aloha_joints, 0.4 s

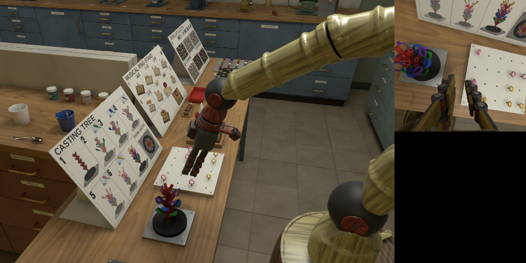R joints 15 -20 30 116 0 35 -29, 467 -111 993, 31 -8 -95, 22 -96 15, 19. Torso joints 111. Base. Camera 281 589 1594, 19 -81 -55, -97 -23 0
[0.255, -0.347, 0.516, 2.031, 0.006, 0.616, -0.503, 0.14, 0.111, 0.000, 0.000, 0.000]

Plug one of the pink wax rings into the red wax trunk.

[0.394, -0.123, 0.551, 1.885, 0.102, 0.662, -0.474, 0.14, 0.111, 0.000, 0.000, 0.000]
